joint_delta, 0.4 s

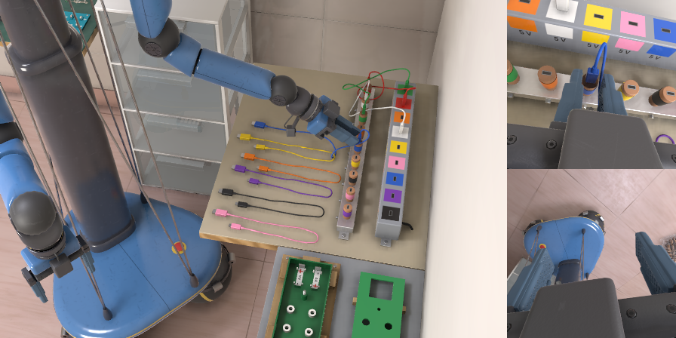R joints 7 4 112 0 -115 -7, 441 -261 222, 0 0 -100, 0 -100 0, 94. L joints 41 -6 79 2 -18 -3, 440 519 79, 63 52 -57, 64 -77 0, 21. Torso joints 818. Base. Camera 1222 -356 1387, -51 37 -78, 62 79 -3

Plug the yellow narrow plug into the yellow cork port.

R500500499500500500500 L500460621487349516499 B500500500
